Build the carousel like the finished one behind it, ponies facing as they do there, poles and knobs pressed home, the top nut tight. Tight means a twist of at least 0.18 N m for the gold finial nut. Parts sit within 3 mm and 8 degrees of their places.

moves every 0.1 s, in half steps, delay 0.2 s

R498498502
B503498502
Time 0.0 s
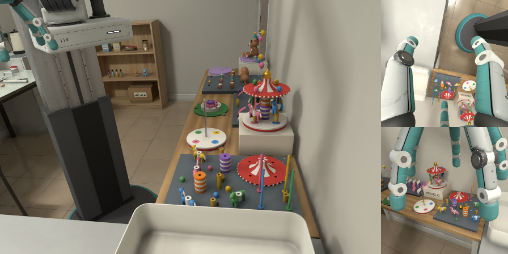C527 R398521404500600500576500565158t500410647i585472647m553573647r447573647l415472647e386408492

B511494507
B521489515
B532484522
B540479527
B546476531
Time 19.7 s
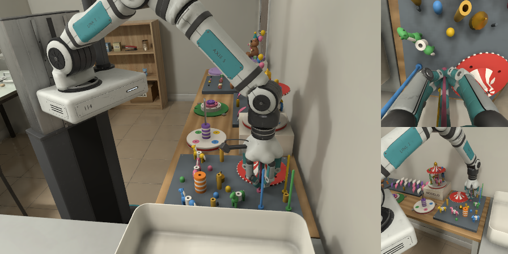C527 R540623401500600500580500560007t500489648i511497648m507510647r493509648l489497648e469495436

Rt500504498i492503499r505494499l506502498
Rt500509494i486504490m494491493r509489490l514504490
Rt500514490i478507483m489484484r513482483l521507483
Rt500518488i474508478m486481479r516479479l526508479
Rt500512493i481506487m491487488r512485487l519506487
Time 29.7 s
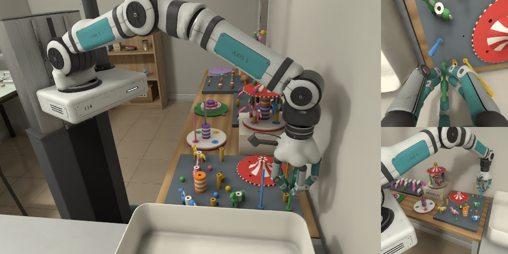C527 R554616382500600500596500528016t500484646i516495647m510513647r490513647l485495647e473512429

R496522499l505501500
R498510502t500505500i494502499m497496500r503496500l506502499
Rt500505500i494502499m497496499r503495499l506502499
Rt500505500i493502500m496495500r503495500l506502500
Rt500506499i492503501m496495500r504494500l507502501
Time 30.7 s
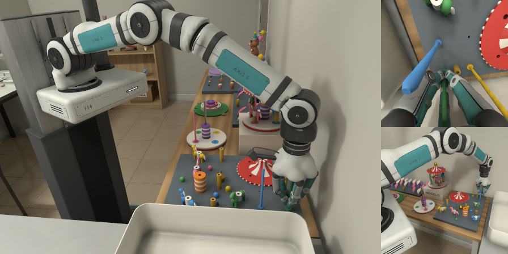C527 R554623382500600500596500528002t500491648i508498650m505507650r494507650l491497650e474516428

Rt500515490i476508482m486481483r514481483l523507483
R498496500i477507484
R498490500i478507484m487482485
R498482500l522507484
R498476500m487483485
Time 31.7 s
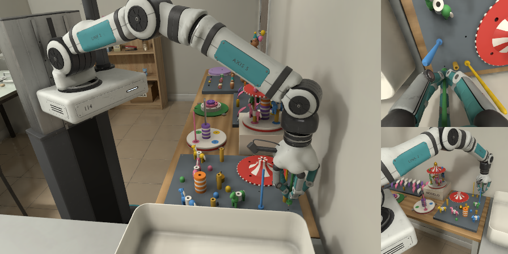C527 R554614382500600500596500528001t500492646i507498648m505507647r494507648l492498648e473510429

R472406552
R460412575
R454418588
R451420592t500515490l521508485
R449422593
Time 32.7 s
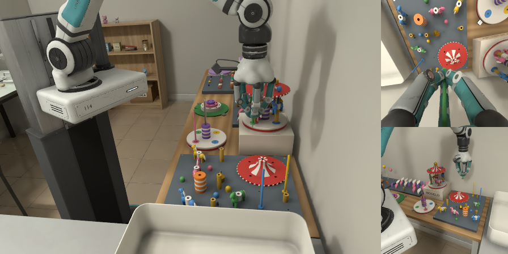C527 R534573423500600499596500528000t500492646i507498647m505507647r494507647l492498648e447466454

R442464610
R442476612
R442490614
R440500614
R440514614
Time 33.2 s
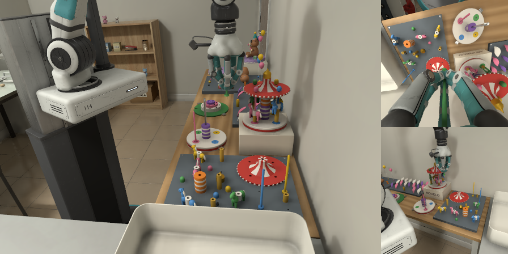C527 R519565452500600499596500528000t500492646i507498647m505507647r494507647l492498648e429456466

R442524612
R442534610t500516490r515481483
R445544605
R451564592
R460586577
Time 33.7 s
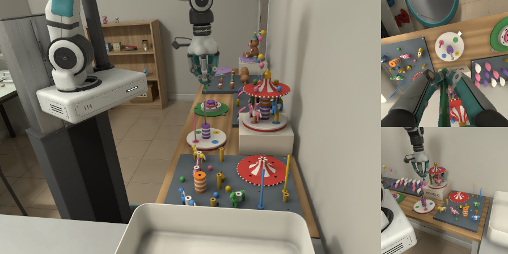C527 R504573482500600499596500528000t500492646i507498647m505507647r495507647l492498648e420453473

R474608551t500516489i480508485
R486620526
R495620507
R496610499
R496582497
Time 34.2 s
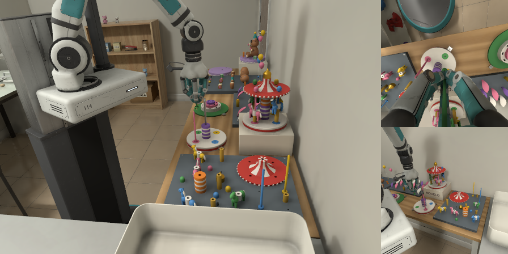C527 R498601494499600499596501528000t500493646i507498647m505507647r495507648l492498648e436459479

R498552500500498498500
R498522500
R498506500
hold
Ri481507486l521508485
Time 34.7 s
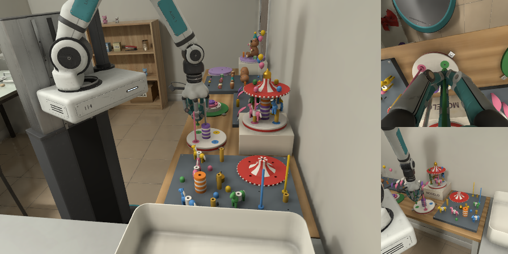C527 R498614494500600499596500529000t500493646i507498647m505507647r495507648l492498648e446464482

R498500500
R496510499
R494520499502502500500
R496522499
R500520498
R503516496
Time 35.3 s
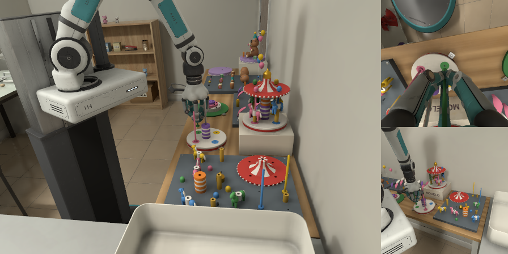C527 R497617494500600500596500528000t500493646i507498647m505507647r495507648l492498648e448466482

R501512496
R498510498
R498510498
R498506498t499516488i481507487m486485486
R498502498
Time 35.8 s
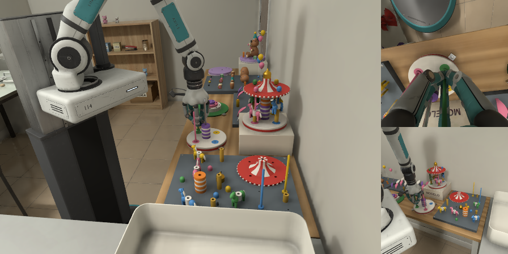C527 R498621494500600499596500529000t500493646i507498647m505507647r495507648l492498648e451468483

hold
hold
R498510498
R498520498t500512492i486506491m489488490r511484488l516507490
R498524498t500504497i495502497m496496497r504494496l505502497
R498532498t500499500i501500500m500501500r500501500l499500500
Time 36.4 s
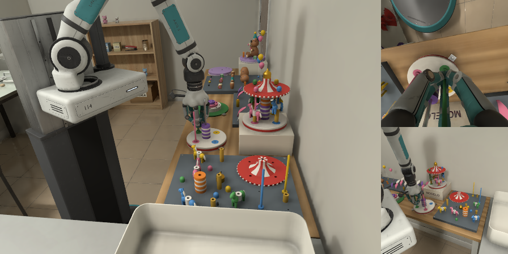C527 R498622494500600499596500529000t500493646i507498647m505507647r495507647l492498647e452469484

R496532497m501501500r500501500
R496532497r500501500
Rt500500499i501500500m501501500r500501500l499500500
Rt500498499i503500499m502503500r498503500l498499499
Rt500493500i509498499m503505500r496506500l492498499
Rt500492500i508498499r497505499l492497498
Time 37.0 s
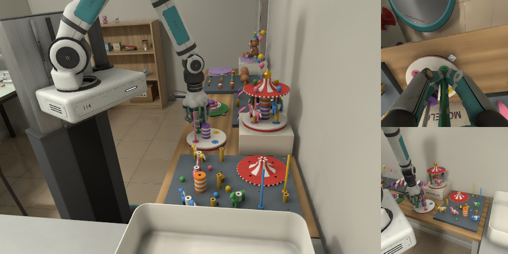C527 R498623494501600499596499528005t500490646i510497648m506508647r494508648l489497648e453469484

Ri505498499l495498499
R494528497t500499501i501499500l499499500
R494516497m501501500
R494500497
R495484495t500501500l501500500
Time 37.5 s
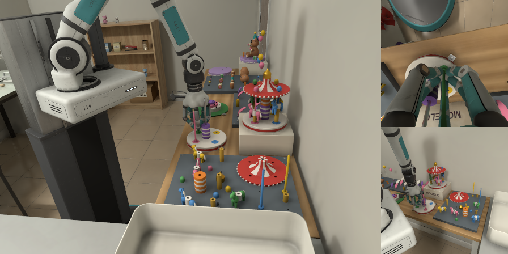C527 R498622495501600500596499528017t500482646i516495646m509513647r491513647l483495646e453469484

R497464495r500499500
R498428498
R496398497
R499378494
R502376490
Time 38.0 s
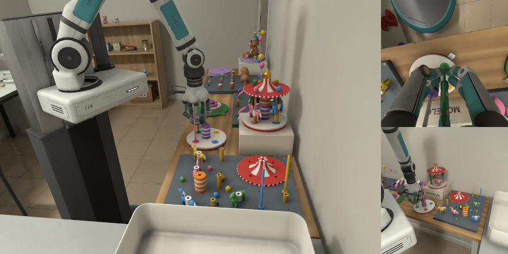C527 R498612494500600500596500528017t500484647i516495647m509513647r490513647l484495647e442462481

R511382471500500500500
R518394446r500501500
R529422417500498500500
R536450396
R540476385
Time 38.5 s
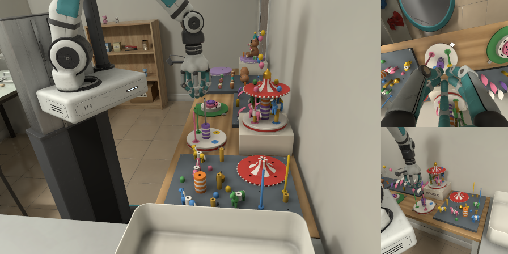C527 R501582486501600500596499529017t500484647i516495647m509513647r491513647l484495647e423454473

R541492381498498502500
R541500379498496500500
R541504379
R541508379498498500500
R541512381498498500500
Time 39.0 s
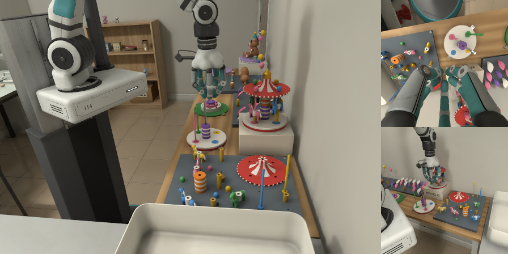C527 R512578455500600501595499531017t500484647i516495647m509513647r491514647l484495647e431456466

R541516381498498500500
R538518383498498500500
R538522383
R538524384498498498500
R540526385
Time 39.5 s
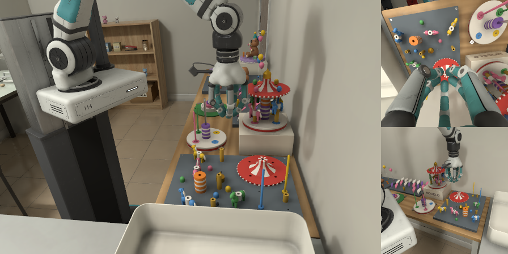C527 R523581424500600501595500532017t500484647i516495647m509513647r490514647l484495647e444465453

R540528385498498500500
R537528390498498500500
R532524400
R523516427498498498500
R513510455
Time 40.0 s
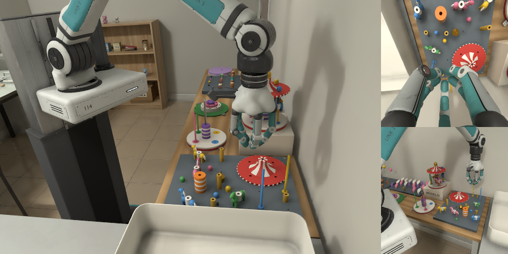C527 R534589393500600501594500534017t500484647i516495647m509513647r490514647l484495647e457480437

R505504481
R501500494
R498498500
hold
hold
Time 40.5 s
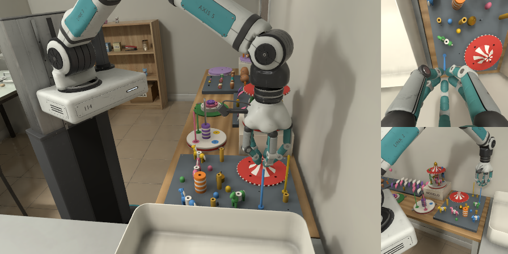C527 R537591385500600500594500535017t500484647i516495647m509513647r490514647l484495647e459484434

hold
R498514502
R498532502
R498558502
R498576500
R496586499
R496586499500500500500
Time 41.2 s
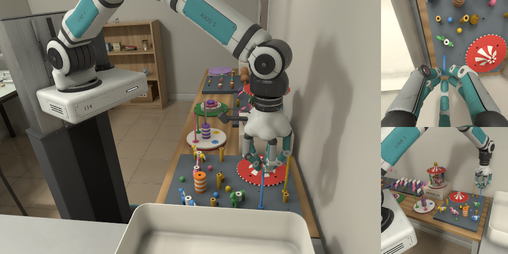C527 R537600385500600500594500535017t500484647i516495647m509513647r490514647l484495647e462489432

R496576499
R498560500t500502500i498500500m499498500r501498500l502501500
R498540500t500505500i495501500m497495500r503496500l505502500
R498522502t500505500
R498508500t500505500i495502500m496495500r503495500l505502500
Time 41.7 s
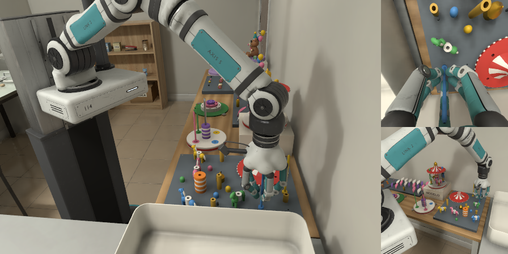C527 R537621385500600500594500535015t500485647i515495647m509513647r491513647l485495647e467499429

Rt500506500i494502500m496495500r503495500l505502500
R496500499i494502499m495494501r504495499l506502499
Rt500507499i492502501m495493500r505493501l508502501
Rt500504497i491503499m495493498r505493499l508502499
R498500500t500510494i487504491m491488489r508489491l513504491
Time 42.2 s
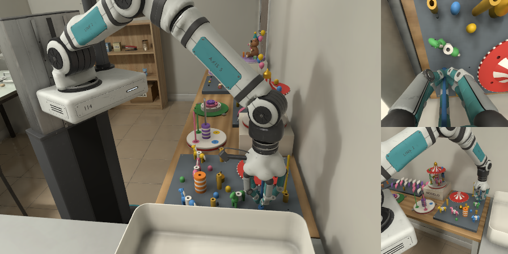C527 R537623385500600500594500535006t500490648i511497649m506509650r493509649l489497648e467499429

Rt500514490i481506484m488482483r512484483l519506484
Rt500512492i485505486m489485485r510486486l516506486
Ri486504489m490486488r510487489l515505489
hold
hold
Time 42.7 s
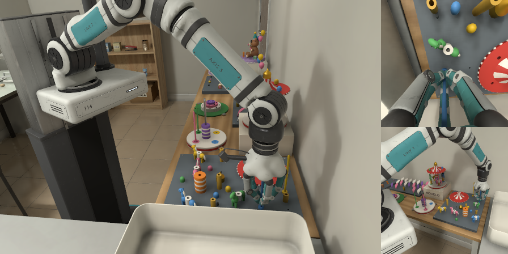C527 R537623385500600500594500535001t500492646i508498647m505507648r495507647l492498647e467500429

R498492500
R498484500
R498478500
R498476500i487504492m489486489
R498470500
R495462503500498500500
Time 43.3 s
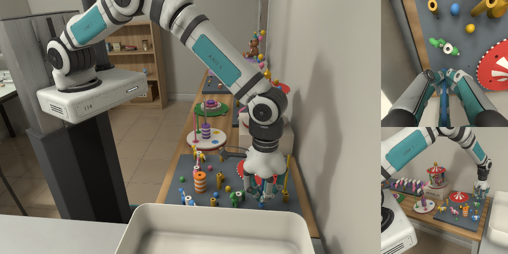C527 R537620385500600500594500535001t500492646i508498647m505507648r495507647l492497647e466498429

R491452517500496500500
R486446538500494500500
R479452570500488500500
R473464597500482500500
R468472612500478500500
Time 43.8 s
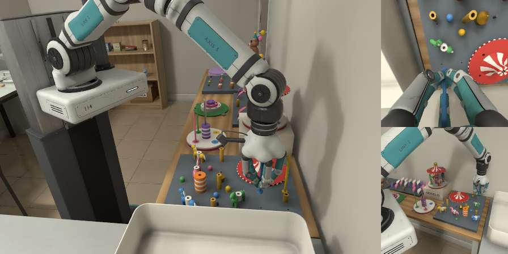C527 R535609391500600500592500538001t500492646i508498647m504508648r495507647l492498647e462487435

R466476614502478500500
R466482614502480500500t500513493m489485488r510486489l516504489
R468488614502480500500t500514491i484504490m487483486r511485487l518505487
R468492616500478502500t500513493i486503492m489485488r510486489l516504489
R466496616500478502500t500514491i484504490m487483486r512485487l518505487
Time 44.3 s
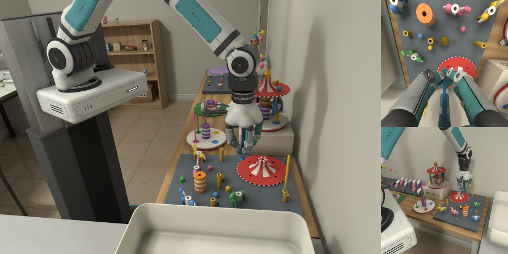C527 R528603421500600500584500555001t500492647i508498647m504508648r495507647l492497647e455472450

R466502614502478500500t500513492i486503491m489485488r510486489l516505489
R466508614502480500500
R466514612502480500500t500512492i488503492m489486489r510487490l515504490
R466518612502480500500
R470526603502480500500t500513492i487503492m489485488r511487489l516504489
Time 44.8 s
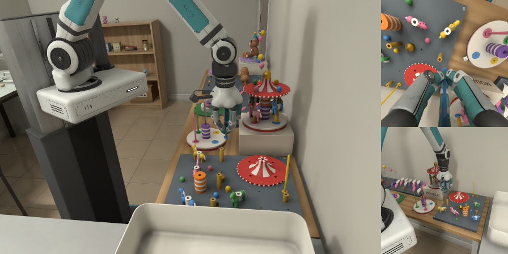C527 R519604452500600499571501570001t500492647i508498647m504508648r495507647l492498647e450466464

R474534587502484500500t500514491i485504490m487483486r512485487l518505487
R484536552502490500500t500516490i483504489m486482485r513483486l520506486
R493530517t500514490i485504490m487483486r511484487l518505487
R496518499t500513492i487503492m489485488r510486489l516505489
R498506498i488503493r510487490l515504490
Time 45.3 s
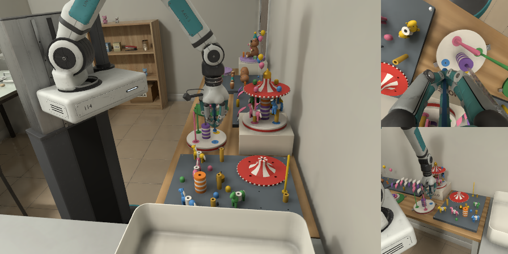C527 R514612473499600500561501580001t500492646i508498647m504508648r495507647l492498647e453468472

hold
Rm489486489
R498500500
R496510497498500498500
R494520497
R494522499
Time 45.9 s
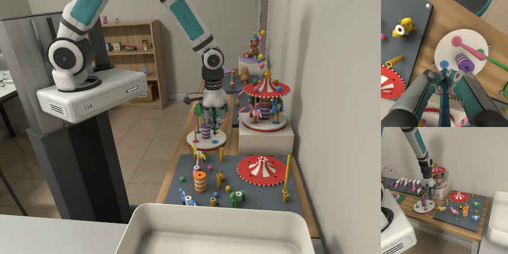C527 R514614473500600500561500579001t500492646i508498647m504508648r495507647l492498647e454469472

R496520499t500514491i486503491m488484487r511485488l516505488
R498514502t500516490i484504490m487482485r512484486l518506487
R498512502t500517488i482504488m486480483r513482484l520506485
R498510500
R496510499r513483485
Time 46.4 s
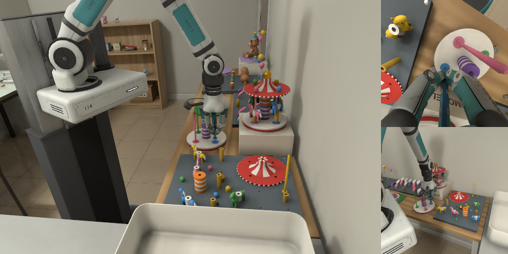C527 R514619472499600500561500579001t500492646i508498647m504508648r495507647l492498647e457471472

R496506499
hold
hold
R496510499
R496520499t500513492i487503492m489485488r510487490l515505490
